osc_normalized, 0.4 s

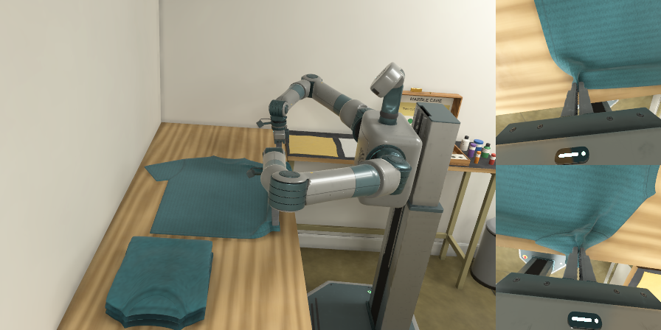R 416 -311 67, -11 0 -99, 6 -100 0, 5. L 427 159 48, -11 -1 -99, 5 -100 0, 4. Base. Camera 493 1628 977, 3 -90 -44, -100 -6 6

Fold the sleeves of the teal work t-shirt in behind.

[0.292, 0.018, 0.189, -0.008, 0.129, 0.001, 0.90, 0.193, 0.013, 0.122, -0.017, 0.129, 0.000, 0.91, 0.000, 0.000, 0.000]
